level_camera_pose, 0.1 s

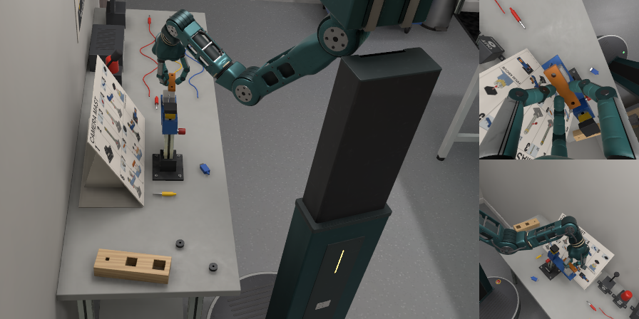R -96 1100 1530, 3 100 -2, 54 -3 -84, 20, tips 0 -15 151, 24 14 152, -11 6 152. Base. Camera 1360, 8 68 73, 99 -12 0
R476775632503600498554497416020t500500500i500500500m500500500 B500500500

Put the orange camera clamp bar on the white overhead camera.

R474778633503600498557497418006t500502499i489494496m506497496
